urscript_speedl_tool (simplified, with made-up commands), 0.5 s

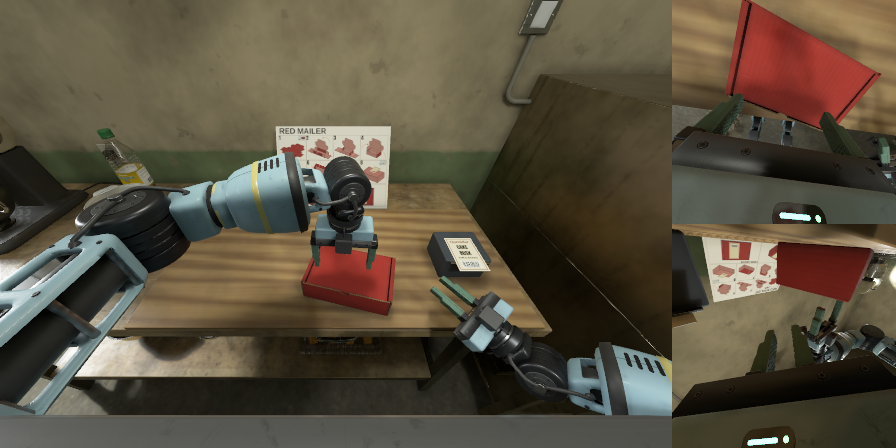R 234 439 277, -66 -14 73, -74 29 -61, 22. L 16 410 326, -1 100 -1, 100 0 -7, 108. Base. Head 0 42. Camera 1428, 0 67 74, 100 0 0

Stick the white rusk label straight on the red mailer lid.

right: speedl(in_tool([0.006, -0.060, -0.059, 0.55, -0.02, 1.27]), a=5)
right: rq_move(197)
left: speedl(in_tool([0.000, 0.000, 0.000, 0.00, 0.00, 0.00]), a=5)
left: rq_move(6)
set_base([0.000, 0.000, 0.000])
set_head([0.00, 0.00])
